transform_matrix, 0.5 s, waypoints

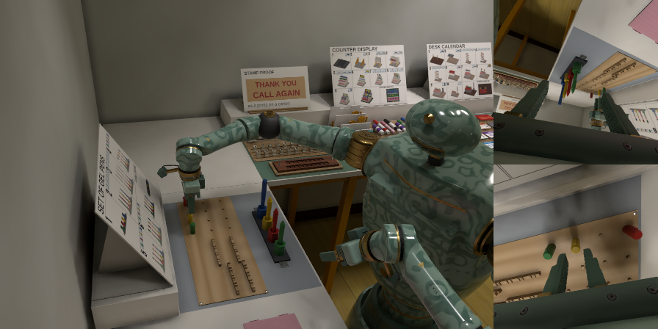R 579 -482 69, -1 0 -100, -27 -96 0, 25. L 386 -7 196, -2 -71 -71, 100 -2 0, 80. Base. Camera 990 510 901, -45 -72 -53, -87 50 5
right matrix: 0.964 -0.266 -0.006 0.579 -0.266 -0.964 0.004 -0.482 -0.007 -0.002 -1.000 0.069; gripper: 0.025
left matrix: 0.011 1.000 -0.017 0.386 0.707 -0.020 -0.706 -0.007 -0.707 -0.004 -0.708 0.196; gripper: 0.080
base: 0.000 0.000 0.000

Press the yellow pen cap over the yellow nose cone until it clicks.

right matrix: 0.969 -0.246 0.003 0.582 -0.246 -0.969 0.000 -0.482 0.002 -0.001 -1.000 0.062
left matrix: 0.011 1.000 -0.017 0.385 0.707 -0.020 -0.707 -0.007 -0.707 -0.004 -0.707 0.197
